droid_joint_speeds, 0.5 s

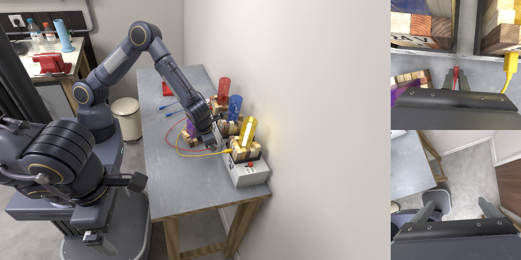R joints -9 -15 -17 103 -23 81 -8, 313 -370 293, 14 0 -99, 0 -100 0, 110. L joints -17 50 8 88 -54 44 71, 569 47 52, 33 7 -94, 21 -98 0, 12. Torso joints 508. Base. Camera 452 -573 754, 5 72 -70, 100 -3 4

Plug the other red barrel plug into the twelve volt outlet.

[0.00, 0.00, 0.00, 0.00, 0.00, 0.00, 0.00, 0.00, 0.01, 0.00, 0.00, -0.01, 0.00, 0.00, -0.01, 1.00, 0.000, 0.000, 0.000, 0.000]
